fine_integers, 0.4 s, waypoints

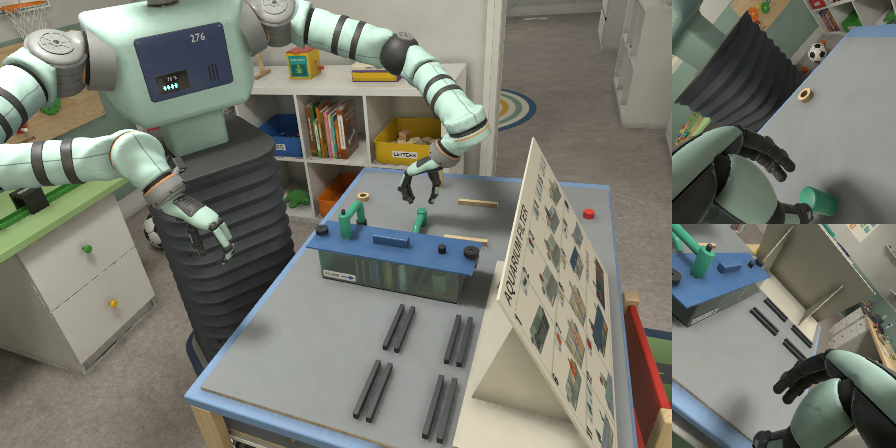R 461 -130 921, -1 -1 -100, 87 50 -1, 37, tips 12 14 104, 20 64 105, 5 64 105. L 440 340 838, 0 0 -100, 82 58 0, 31, tips 12 -18 104, 20 -61 105, 6 -61 105. Base. Camera 1160 -258 1364, -75 40 -52, 52 84 -11
46108,-13009,92140,-15705,-27177,123,3713,1225,1426,10410,2010,6403,10518,507,6396,10527,44041,34043,83761,-14399,-27901,53,3130,1208,-1757,10395,1963,-6150,10492,562,-6143,10522,0,0,0

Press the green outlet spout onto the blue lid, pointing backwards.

46153,-13032,92108,-15704,-27175,118,3695,1138,1428,10412,2046,6368,10518,566,6562,10460,44041,34043,81261,-14368,-27893,26,3423,1308,-1557,10395,1964,-6155,10490,562,-6243,10522,36,-51,0
